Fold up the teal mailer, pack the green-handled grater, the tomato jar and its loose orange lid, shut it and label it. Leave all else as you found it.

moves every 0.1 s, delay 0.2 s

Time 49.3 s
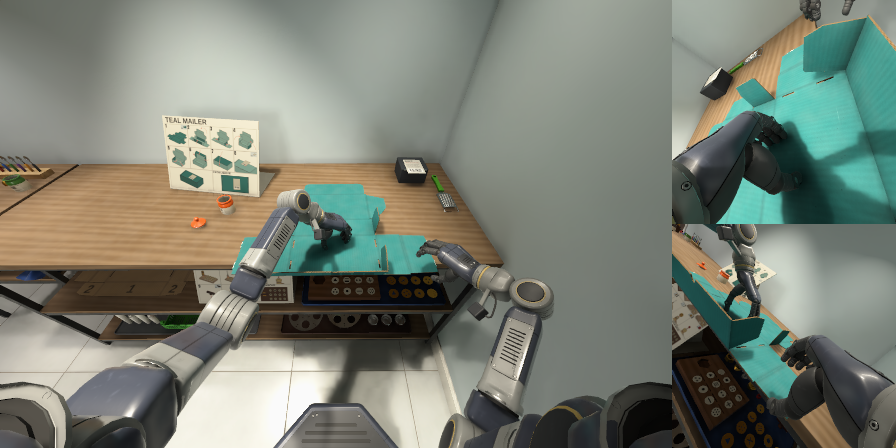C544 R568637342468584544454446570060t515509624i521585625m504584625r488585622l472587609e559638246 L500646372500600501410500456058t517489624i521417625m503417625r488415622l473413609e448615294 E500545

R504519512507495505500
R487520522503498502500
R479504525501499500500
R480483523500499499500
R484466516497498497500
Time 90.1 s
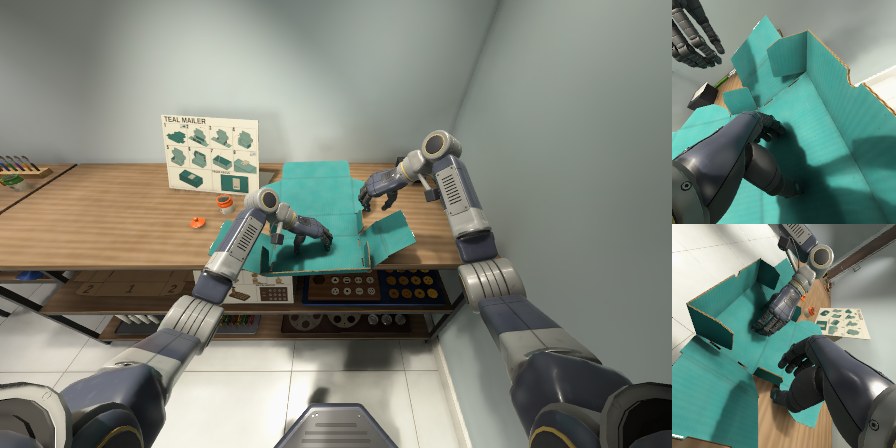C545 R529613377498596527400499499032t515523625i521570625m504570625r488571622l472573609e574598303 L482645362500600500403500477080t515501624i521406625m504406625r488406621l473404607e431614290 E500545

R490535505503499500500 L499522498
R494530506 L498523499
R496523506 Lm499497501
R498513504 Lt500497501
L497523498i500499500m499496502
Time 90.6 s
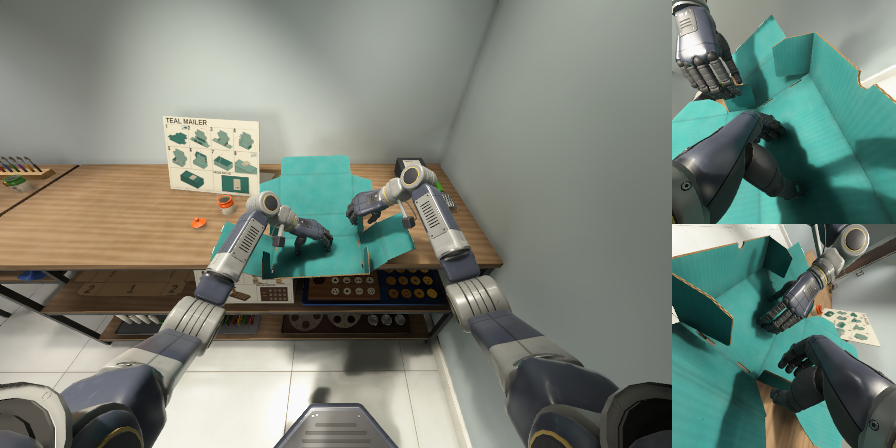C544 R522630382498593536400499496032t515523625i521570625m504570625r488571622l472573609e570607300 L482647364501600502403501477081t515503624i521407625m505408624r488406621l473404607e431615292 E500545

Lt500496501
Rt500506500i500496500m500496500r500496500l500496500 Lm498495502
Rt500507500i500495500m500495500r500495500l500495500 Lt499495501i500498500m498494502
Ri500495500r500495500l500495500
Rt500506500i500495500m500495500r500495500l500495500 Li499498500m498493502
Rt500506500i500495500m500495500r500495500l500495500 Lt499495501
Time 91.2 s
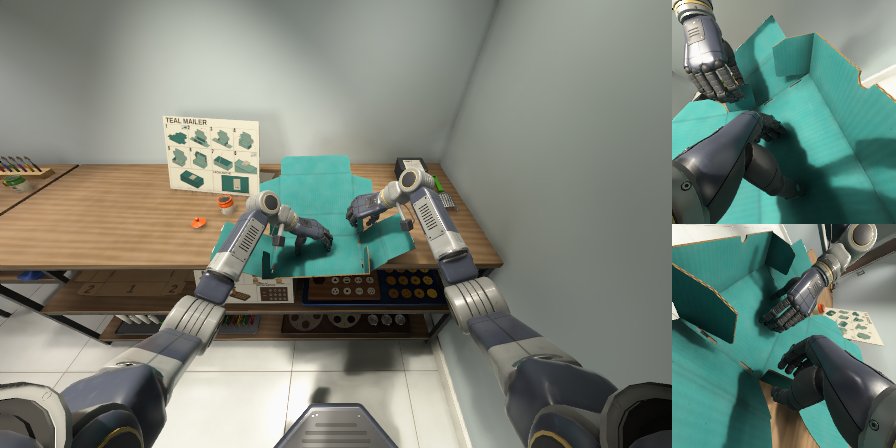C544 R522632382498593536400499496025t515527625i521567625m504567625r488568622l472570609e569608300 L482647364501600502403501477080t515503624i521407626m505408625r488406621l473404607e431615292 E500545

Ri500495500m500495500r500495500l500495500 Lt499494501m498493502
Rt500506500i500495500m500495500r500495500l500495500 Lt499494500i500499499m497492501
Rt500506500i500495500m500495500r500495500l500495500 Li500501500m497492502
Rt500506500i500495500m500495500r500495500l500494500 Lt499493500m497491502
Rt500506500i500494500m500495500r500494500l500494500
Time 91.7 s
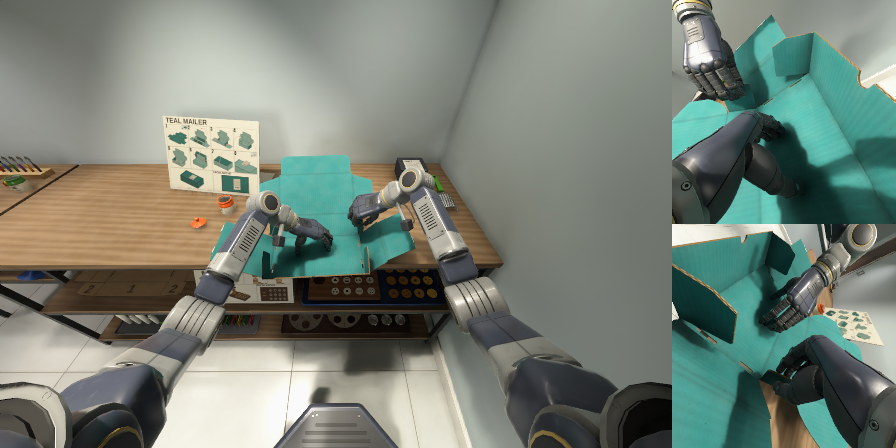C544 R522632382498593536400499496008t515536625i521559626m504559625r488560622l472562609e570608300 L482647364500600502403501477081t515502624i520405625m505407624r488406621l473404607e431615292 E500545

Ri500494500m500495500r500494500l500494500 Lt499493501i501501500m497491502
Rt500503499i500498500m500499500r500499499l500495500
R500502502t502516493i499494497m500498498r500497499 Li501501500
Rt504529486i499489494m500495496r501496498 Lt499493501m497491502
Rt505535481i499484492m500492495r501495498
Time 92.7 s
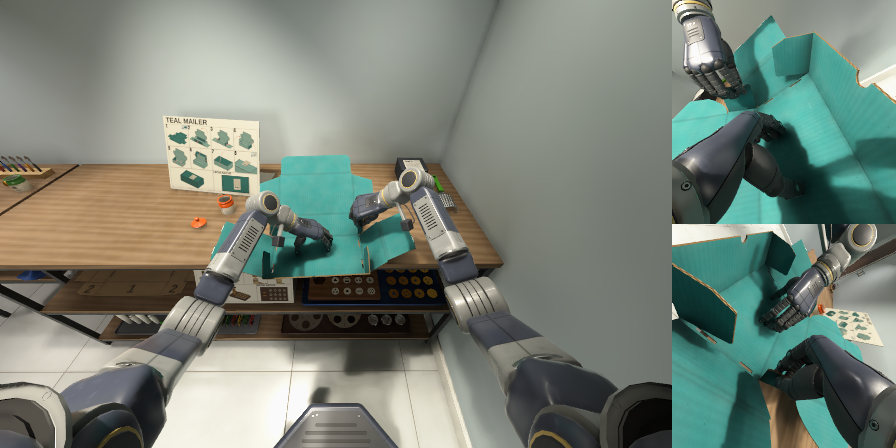C544 R522632382498593536400499496000t515542624i523553625m503555625r488555622l472552609e570608300 L482647364501600502403501477080t515501624i522406625m504406625r488406621l473404607e431615292 E500545

R493511481501501501500 Lm496489502
R492514483493500500500
R491518485486500499500t505534482i496484492r500497499l506500500 Lt499493500
R491524486482500499500l509501500
R492522492483500500500i496482491m500495498l507498499 Lt500497500i499502500m499497500
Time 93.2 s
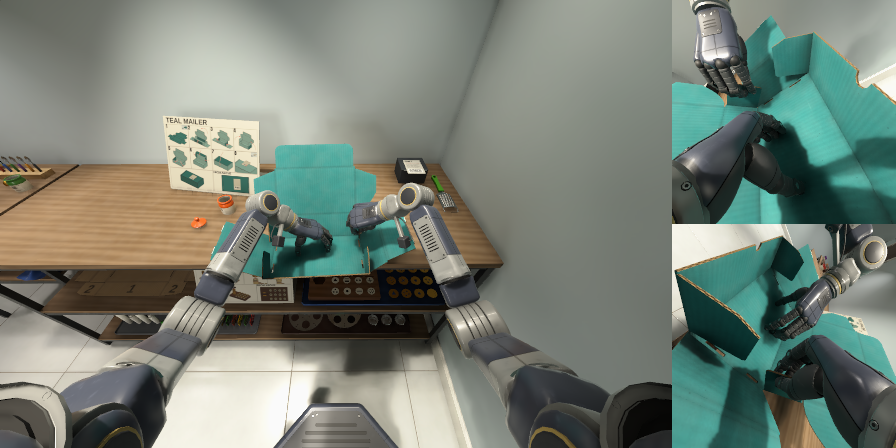C544 R519634375497590543400499497000t514541624i524553625m504554624r488554621l467550608e570616292 L482647364501600502403501477079t515501625i522406625m504406625r488406621l473404607e431615292 E500545

R493519495486500500500t505532483i495479490l499500500 Lt500493501i499504501m500501500
R495512498t505530484i497477489r500498499l497502500 Lt500494501i500503500
Lt500494501i500501500
Rt505529485m501494497r500499500l499500500 Lt500495501m500499501
Lt500496501i500499501
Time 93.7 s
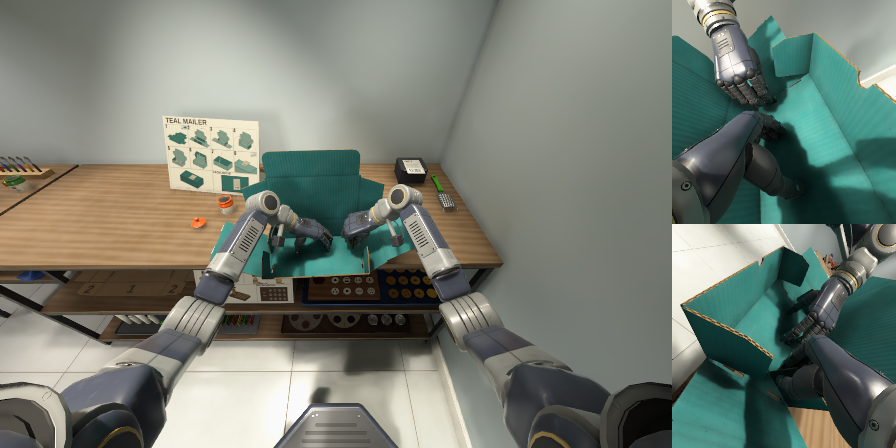C544 R516642369499597522400499498000t515544623i519558626m503554624r488551620l473551609e568614294 L482647364501600502403501477080t515503624i521408626m504408625r488406621l473404607e431615292 E500545

R499507500t503523489i500482492m501496498l501500500 Lm499498501
R499511501t502519492i500484494m501497499 Li499498500
R500515501t501516494i500485495m500498500 Lt500497500
R500517502t499513495i499486495m500499500r500501501l500501500 Lt500495500i500500499
R501521502498500499500t499512495i499487495
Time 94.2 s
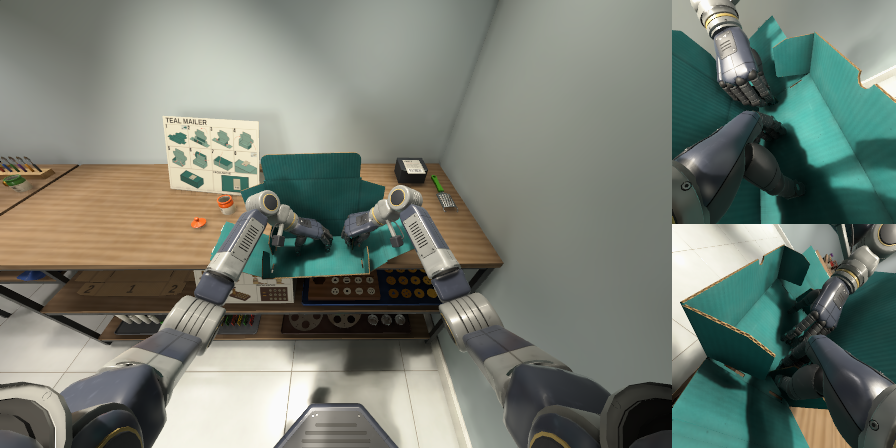C544 R516643369498597522400499498000t517544623i521558626m504554624r488550620l473552609e567615294 L482647364501600502403501477079t515502624i521408626m505408625r488406621l473404607e431615292 E500545

R501522503t498511495 Lt500496501
R501519503t500513495i499490496l499501500 Li500499501
Rt500513495i499491497
Rt500513496 Lt501497501
Rt500512496
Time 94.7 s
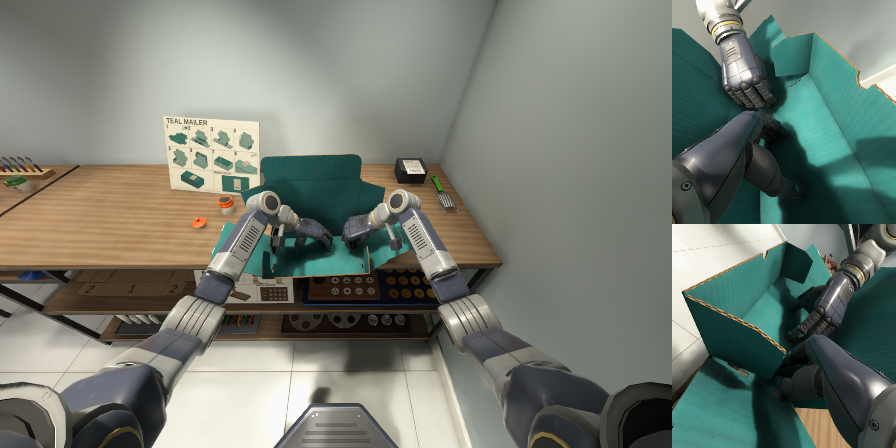C544 R516646370497597522400498498000t517542624i521557625m504553624r488551621l473553609e567615295 L482647365500600502403501477080t514502624i521407625m504407624r488406621l473404607e431615293 E500545

Lt501498500
Lt501497500
Ri499492498 Lt501496501i500500499
R502520503t500520492i499488496m500497499r500499499 L495511499t501497501i500499500m500498501r500499500l500499500
R502523503t502530484i499482492m500494497r500497499l501500500 L491489500t501503501i500494500m500494501r500494501l500496498
R503525502t502532483i499481492 L488467500t501511499i500491500m501491501r500490501l499493496
R503528501t502532483 L488450501500499499500t500512498i500490499m500490500r500493500l499492496
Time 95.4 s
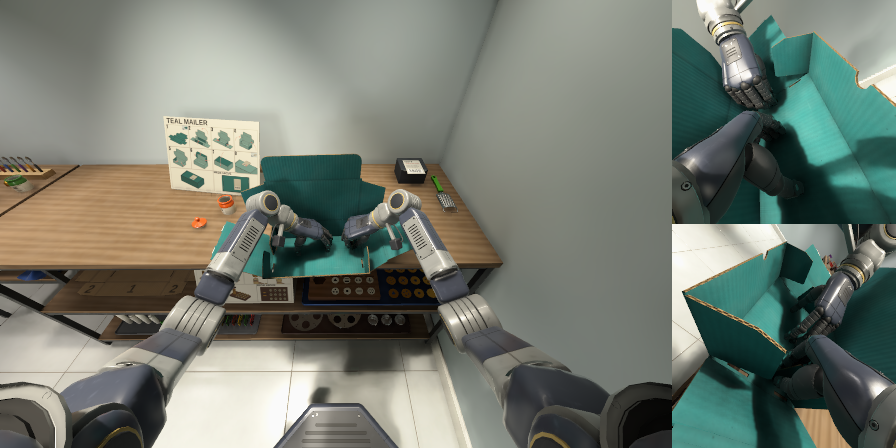C544 R516646370497598522400497498000t517542624i521556625m504553624r488551621l472553609e567615295 L482647364500600502403500477079t514499625i521406625m503405625r488405621l473404607e431615292 E500545

R503530500r500499500 L485450496500495499500t500508498i500493498r500493499
Rr500499500 L479455491500488497500l500498499e483497495
L474460488501485496500t500499500i500501500m500502499r499500500l500502501
L471465487501484496500r500502500
Rr500498499 L468473489501483496500t500498501m500502500
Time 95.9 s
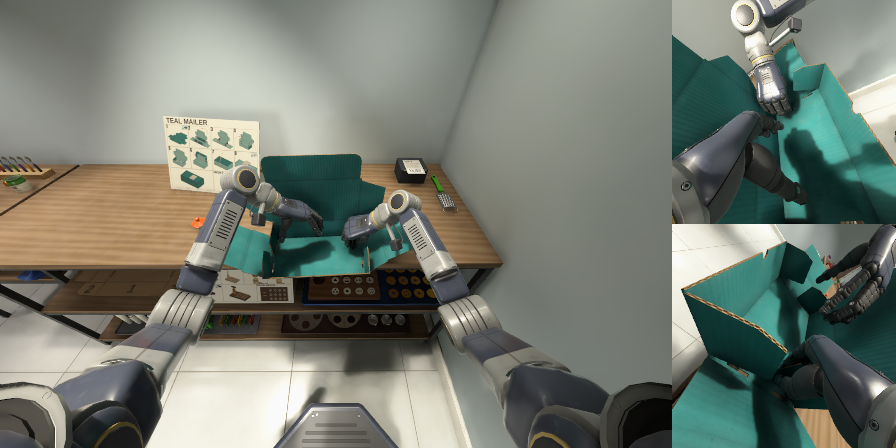C544 R516646370496597523400497498000t518544624i518556625m503552624r488548620l473554609e567615294 L472621360503600502406504465096t515512623i521397625m504394626r488393621l472396602e423612292 E500545

L462484491501482496500
L458492493501482497500
L458494494501482498500
L457497493501483498500
L456503492502486497500
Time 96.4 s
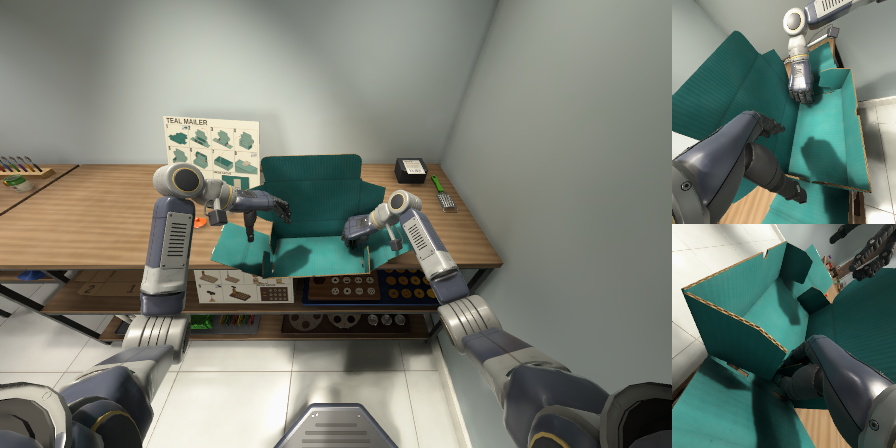C544 R516646370496597523400497498000t517544624i518556625m503552624r487547620l473554609e567615294 L454609353509599508421511439096t515510624i520401626m504396625r488396621l472398603e418616284 E500545

L454509491503488497500
L453514490504490497500
L453517490504491498500
L453517490503491498500e498510475
L453517490503491497500
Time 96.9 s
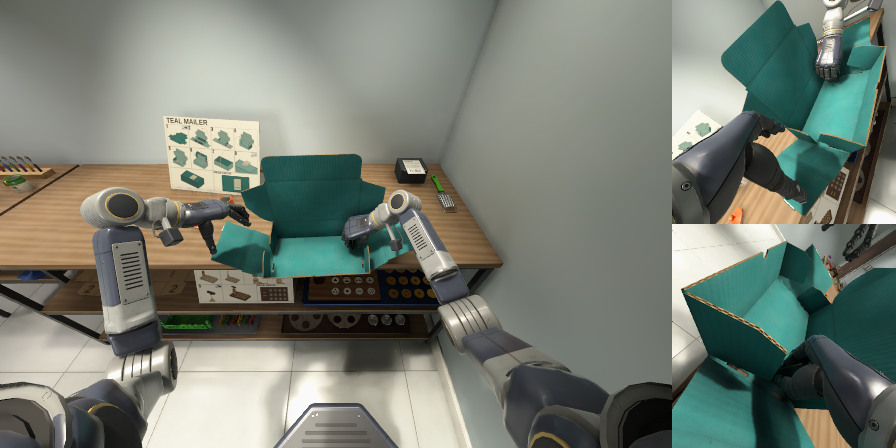C544 R516646370496597523400497498000t517544624i518556625m503552624r487547620l473554609e567615294 L429611347511598516441520422096t515510624i520402626m504396625r488396621l472398603e415623271 E500545

L453517491504492497500
L458521492505492497500
L466529493506492497500
L481538495507493496500
L498547498509495496500
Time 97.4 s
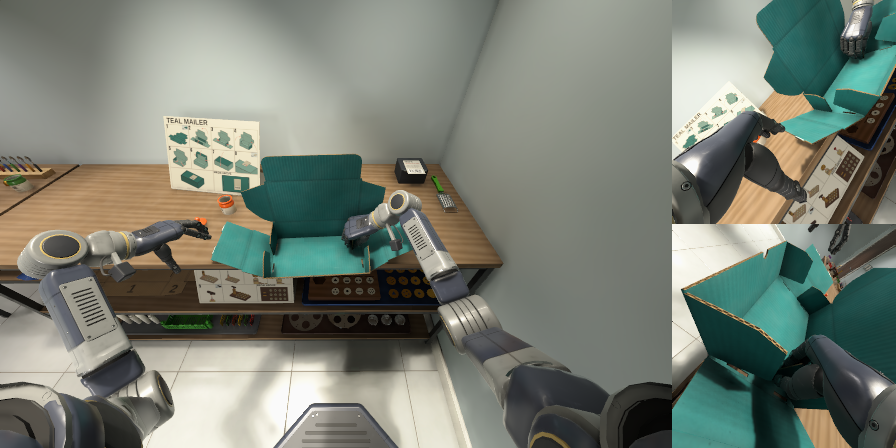C544 R516646371496597523400497498000t517544624i518556625m503552624r487547620l473554609e568615294 L404620340514595527456530415096t515510624i520402626m504396625r488396621l472398603e416628260 E500545

L518537501509493497500
L538510501507490498500
L550490501505487499500
L553484501504486500500
L553485502504486500500i501495499
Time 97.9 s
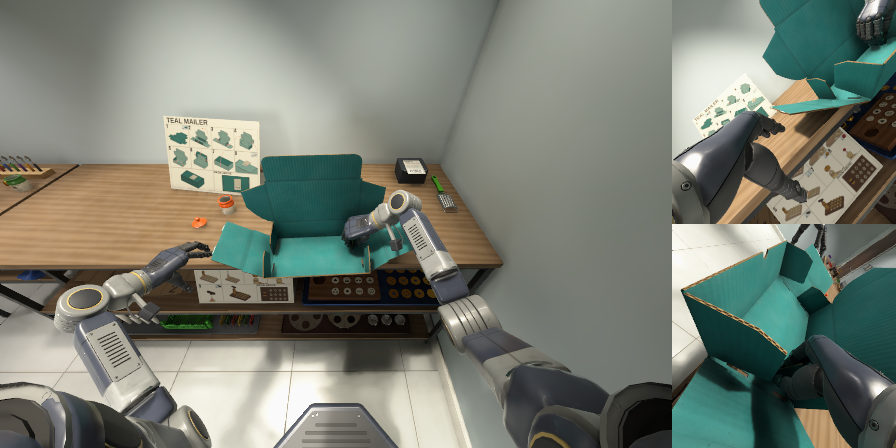C544 R516646371496597523400497498000t517544624i518556625m503552624r487547620l473554609e568615294 L407636338515589544471546416096t515510624i520402626m504397625r488396621l472398603e436637247 E500545

L553487502504486499500i501494498
L554490500504486499500i501494498
L554495497504486499500e537488458
L545497497504489499500e530487465
L529498500503495500500
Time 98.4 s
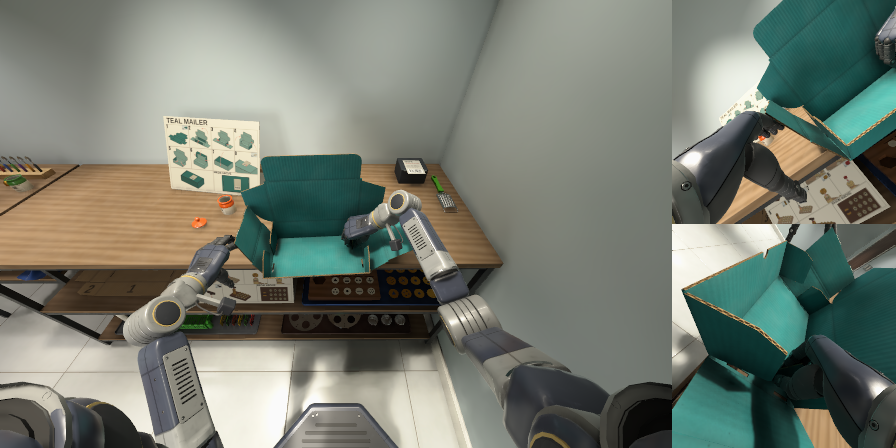C544 R516646371496597523400497498000t517544624i518556625m503552624r487547620l473554609e567615294 L435628338503585553495553415096t515510624i521396625m504397625r488396621l472398603e459637230 E500545

L515501503
R503529500 Li501500500
L501503504500501500500i501500500
Li502501500
hold
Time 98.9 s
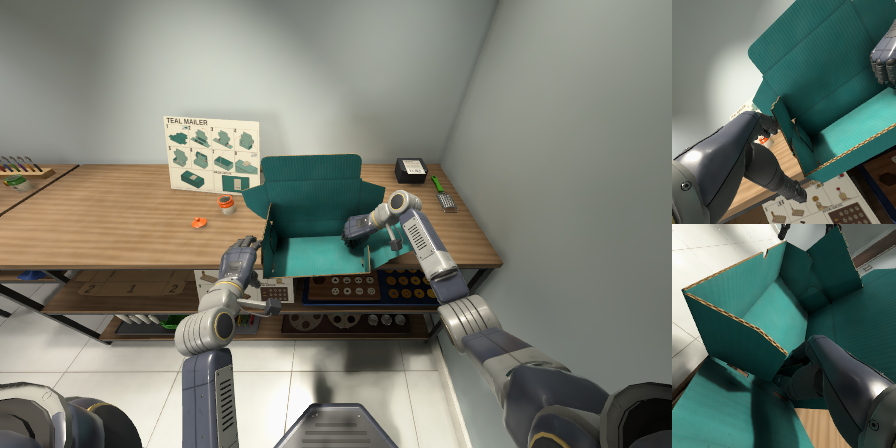C544 R516646371496597523400497498000t517544624i518556625m503552624r487547620l473554609e567615294 L449626336498582557504557418096t515510624i520396624m504397625r488396621l472398603e468633220 E500545

Li502501501
hold
Li503501501
L504502505498501501500
L511502508496501500500
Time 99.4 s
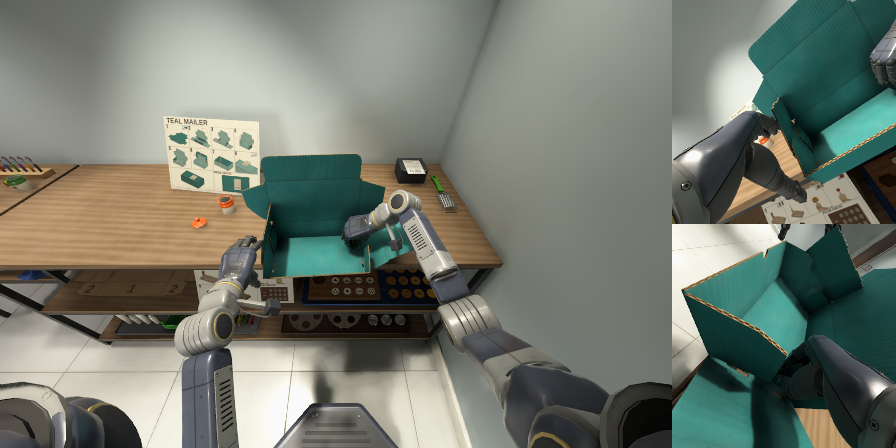C544 R516646371496597523400497498000t517544624i518556625m503552624r487547620l473554609e567615294 L449626336498582558504558418096t515510624i520396625m504397625r488396621l472398603e468633220 E500545

L514501516494503500500i502501500
L511500525490505500500i502500500
L508500531488507501500
R503524499 L508502533489508501500
R503518499 L510504532491509501500
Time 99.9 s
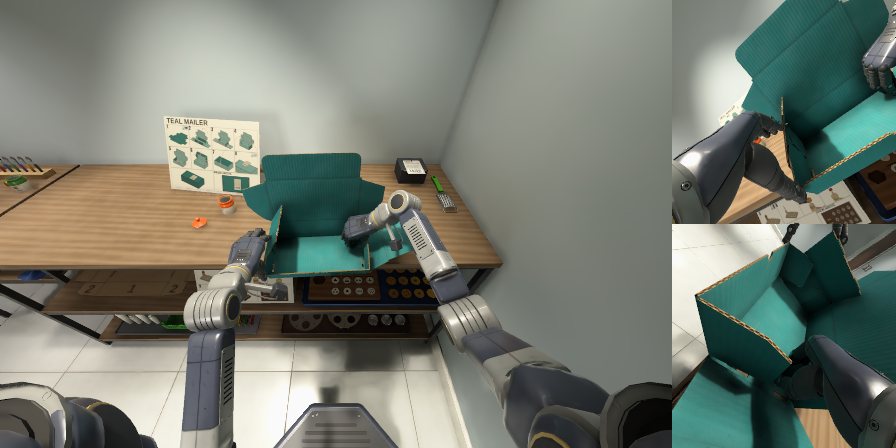C544 R516646371496597523400497498000t517544624i518556625m503552624r487547620l473554609e567615294 L454625344501588548498548412096t514511623i520398625m504397625r488396621l472398603e450638236 E500545

R503513499 L511506522492508501500t501498501i503499500
R503509499 L511508510493506501500i501502501r500506500l500502501e479494522
R502503498 L508509503492506501500t501492502i500505501m500502500r500507500l501504502
R502498498 L505509501490506502500
R501497499 L505509501488507502500
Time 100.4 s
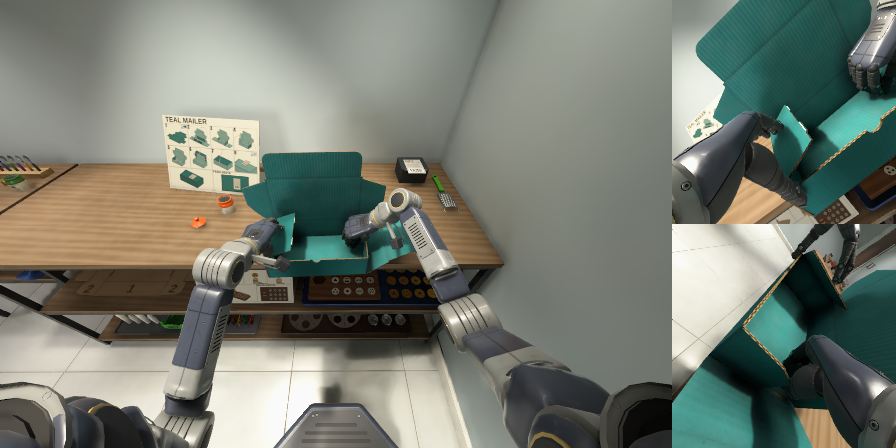C544 R517646369498598521400499498000t517545623i518558626m503553624r487548620l473554609e568615293 L458627351505594534486534407096t514512623i521397625m504397625r488401621l472399604e432635251 E500545

L507508501488507502500t501491502i500508501m500504500r500504500l500504502
R500499498 L507506501489506503500t501493502
L506505501489506503500t501495502i500503500
L500505494492510502500t500497501r500503500l500502501
L495504487496515501500t500499500i500499499
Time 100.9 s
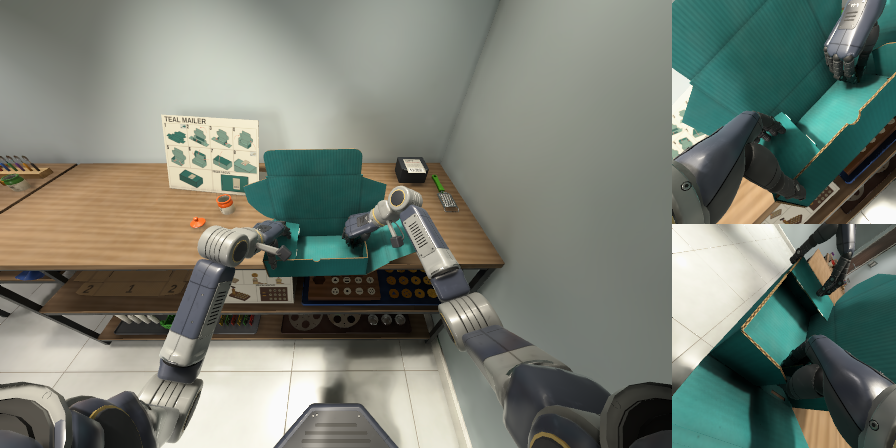C545 R517645369499598521400499498000t517545623i518558626m503553624r487548620l473554609e568614293 L461630351503599516475516404088t515506625i520406626m503400625r487404621l472404607e426631261 E500545

L492502486498517500500i500499500
L491500489497518501500t500499500
L491501495497518501500t500493501i500503500m500503500r500498501l500496498
R500502500 L493501502498518501500t500492501i500505500r500501501l500499499
R500506500 L494502506498519501500t500492501
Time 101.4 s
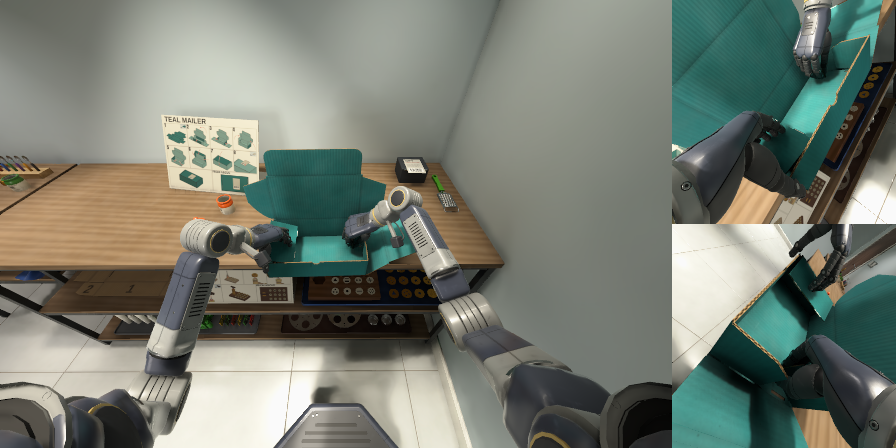C545 R517645369499598521400499498000t518545623i518558626m503553624r487548620l473554609e568614293 L459631346504600508448509415086t515504625i521405626m504401625r487404621l473406607e421628262 E500545

R500511499 L495502508499519500500t499492501i500504500m500504500r500506500l499503501
R500514499 L495502509500518499500t499492500i500504500m500504500r500506500l499502501
R501517499 L496502509500518499500t499491500i500504500m500505500
R501518499 L496503510500519500500t498490500i500504500m500504500r500504500e490485516
L497503511501519500500t498488500i500505500m501505500r500504500l500501500e491484517
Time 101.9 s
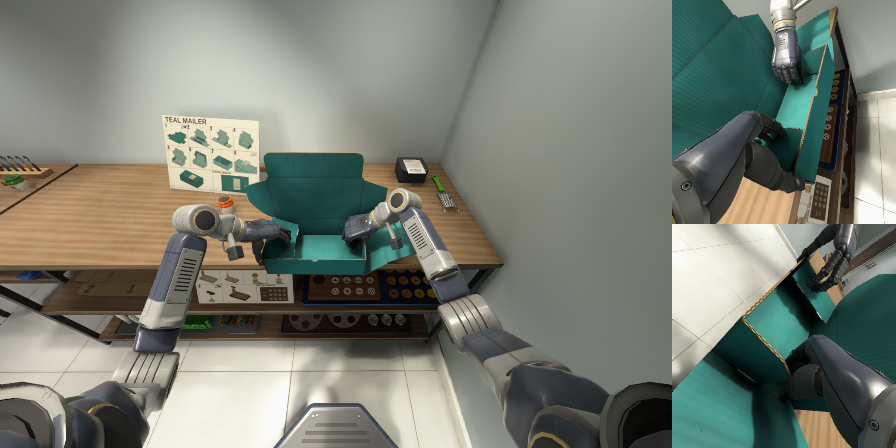C544 R516646370498598522400498498000t518545623i518558626m503553624r488547620l473554609e567615293 L456631350506600505422508438072t518496626i521412626m504406625r487408621l473410609e415623270 E500545

L498503512501519500500t497487499i500506500m501506500r500504500l500503501
L499504511500519500500t497486499i500506500m500506500r500504500l500503500
L500505511500519499500t497484498i500506499m500507500r500504500l500504500
L501505510500518499500t496482498i500508499m500508500r500506500l500505500
L503505509500514499500t496480497i500509499m500509500r500507500l500506500
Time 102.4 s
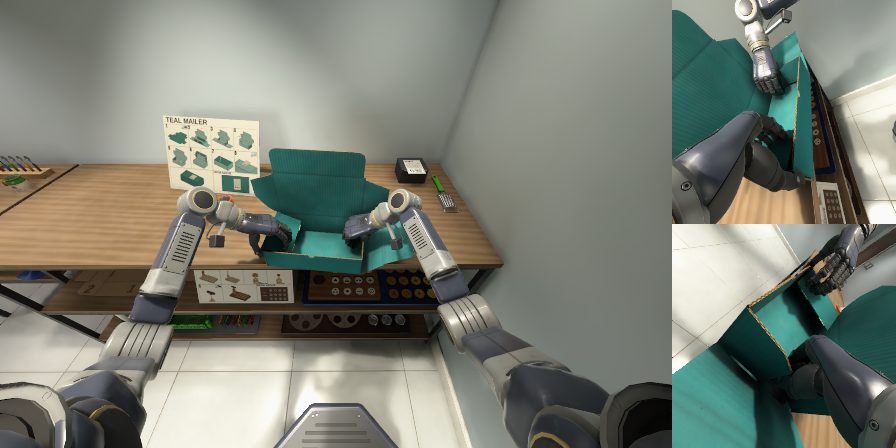C544 R517646371497597523400497498000t518545623i517558626m504551623r488546619l473554609e567615294 L454632355509600502404509473059t521490625i520420626m504412625r488414621l473413609e412613282 E500545

R501518496 L505506509500509499500t496478496i500510499m500510499r500508500l500507500
L505508508500505499500t496476495i500510498m500509498r500507500l500507500
L506511506t496473495i500509498m500509499r500507500l500506500
L506511506t496472494i500509498m500507499r500506500l500506500
L503510505t495484496m500506500r500503500l500505500
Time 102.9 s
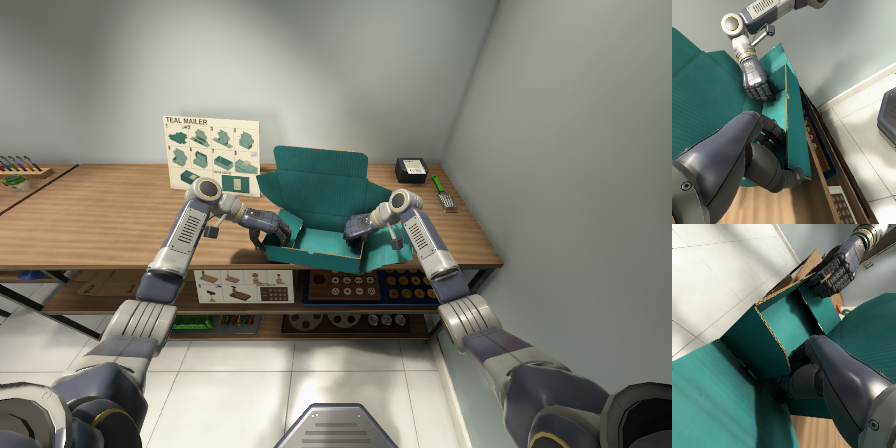C544 R517646371497597523400497499000t518545623i517558626m504551623r488546619l473554609e568615293 L454635358510599501401510488032t522476623i520433624m504425624r488425622l473423609e413609287 E500545

L502510505501500500500t494495499i500501500m500502500r500502500
L502510505501500499500t493503501i501497501m500499501
L501511506t492509502i501493502m500497501
L499512506
L497512506500500500500t492501501i500501501m500503500l500503500
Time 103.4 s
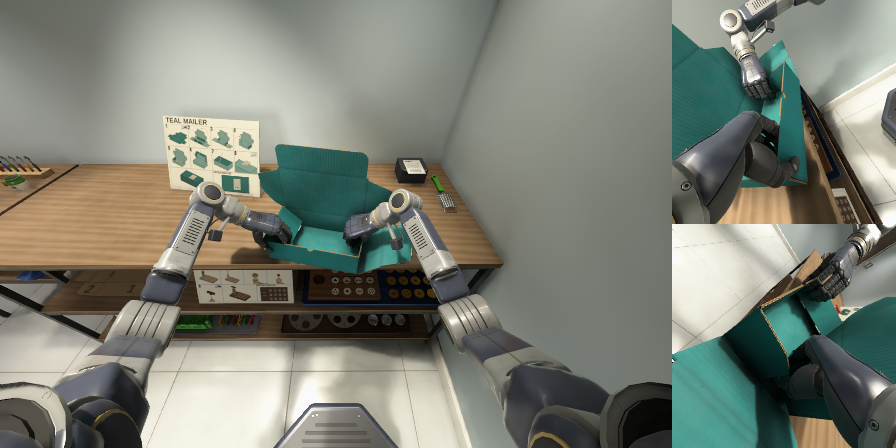C544 R517646371497597523400497499000t518545623i517558626m504551623r488546619l473554609e567615294 L454637360512599502401512488024t524470622i521435624m504428624r488428622l473428609e414609287 E500545

L496510505500500499500i500504500l500505500
L496509504
L496510504
L495510505500500500500t493498500i500503500m500502500l500501500
L493510505t492498500
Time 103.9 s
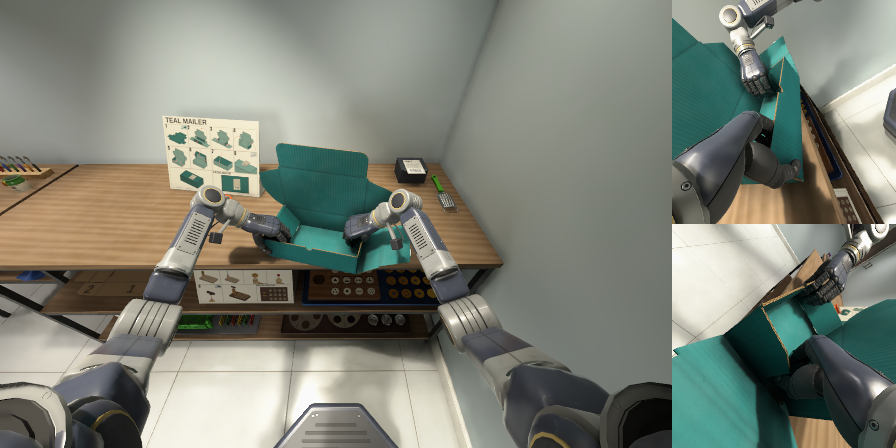C544 R517646371497597523400497499000t519545623i517558626m504551623r488546619l473554609e567615294 L453641362514599502402514488027t523473623i521433625m504430624r488428622l473431609e414609288 E500545

L493510505500500499500m500502500r500501500
L492509505
L493509505t491498500i500504499m500502500l499501500
L493509505t491498500i500505499m500502500r500501500l499501500
Lt491496500i500505499m500502500
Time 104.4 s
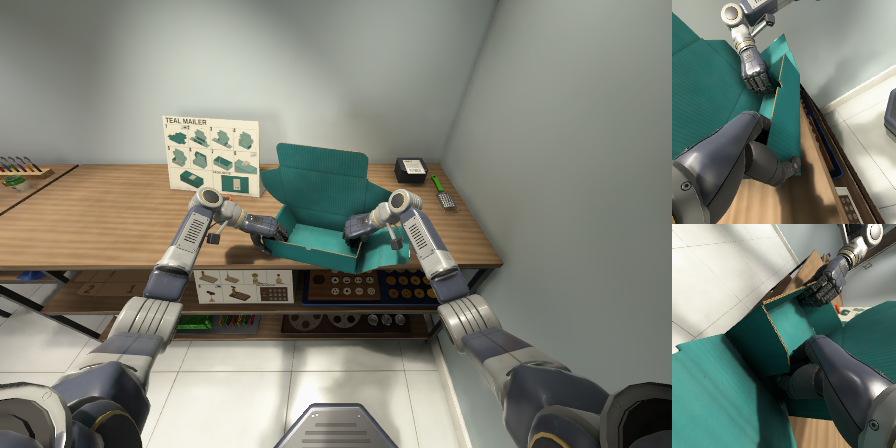C544 R516646371497597523400497499000t519546623i517559626m504551623r488546619l473554609e567615293 L450643363515599502402515489020t525469623i521435625m504433624r488429622l473430609e414608289 E500545

L497506502500499499500t491496499i500505499m500503499r500501500l499501500
Lt491495499m500503500r500501500
Lt492494499i500505499m500503500r500502500
Lt492494499
Lt492492498i500506499m500503499
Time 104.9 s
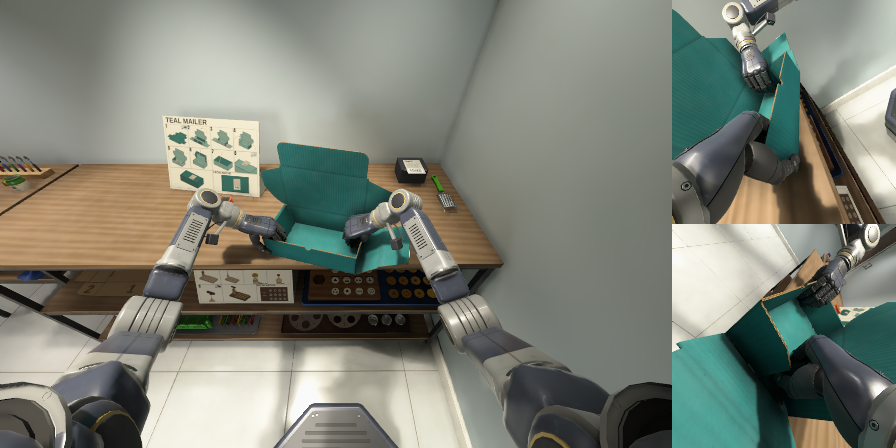C544 R517646371497597523400497499000t519546623i517559626m504551623r488546619l473554609e567615293 L450644364516599502402516488013t525466622i520439624m504436624r488430622l473429609e414608289 E500545

L499504500500500501500t492491497i500506498m500504499r500502499
L500501495500499502500t492489497i500507498
L500499492t493490497i500506498
L498498495t494497500i501501500m500501500r500502500
L496499499t492507502i501493501m500495501r500499500l500499500
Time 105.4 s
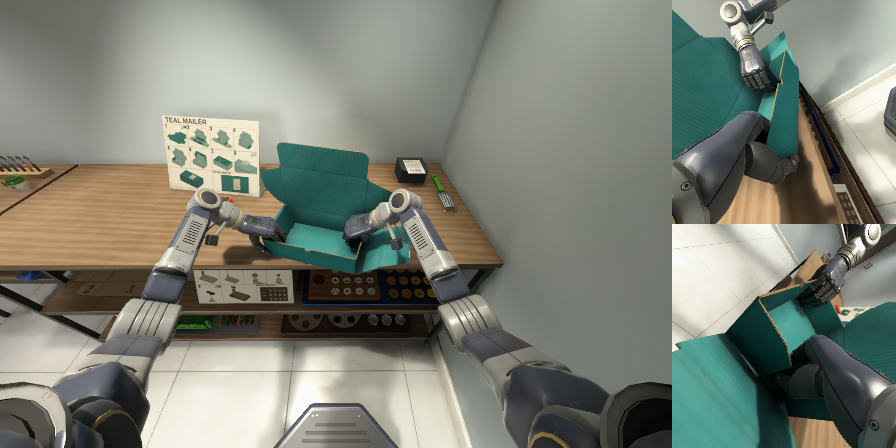C544 R517646370497597523400497499000t519546623i517558626m504551623r488546619l473554609e567615293 L450643361514599502402514487010t524465622i520441624m504437625r488432621l472429609e414610286 E500545

L495499502t491512502i501490501m500493501r500498501
L494499503500499501500t490514502i501489501m500493500r500498500l500499500
L494499504t489514501i501489501m500494500r500497500l501498500
L493499505500498500500t492510500i501491500
L493499506t496507499i500495500m500496500r500498499l500499499
